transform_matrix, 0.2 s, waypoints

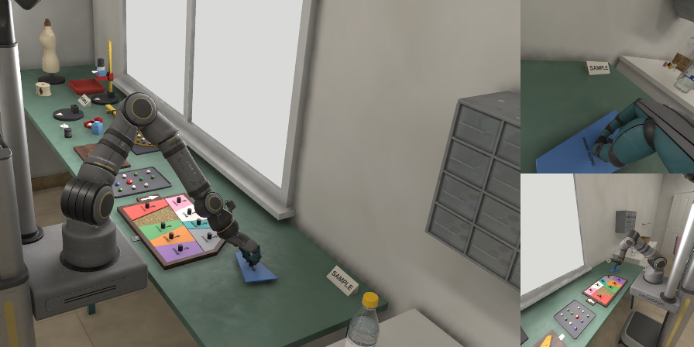R 485 -110 795, 31 13 -94, 39 -92 0, 2, tips 13 30 104, 13 51 105, 6 37 59. Base. Camera -314 -1219 1739, 53 73 -44, 83 -55 9
matrix: 0.869 0.390 0.305 0.485 0.369 -0.921 0.127 -0.110 0.330 0.002 -0.944 0.795; gripper: 0.002; thumb: 0.013 0.030 0.104; index: 0.013 0.051 0.105; middle: 0.006 0.037 0.059
base: 0.000 0.000 0.000

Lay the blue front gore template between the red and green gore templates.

matrix: 0.821 0.496 0.283 0.485 0.470 -0.868 0.159 -0.084 0.325 0.003 -0.946 0.828; gripper: 0.000; thumb: 0.014 0.041 0.100; index: 0.015 0.041 0.102; middle: 0.006 0.037 0.057
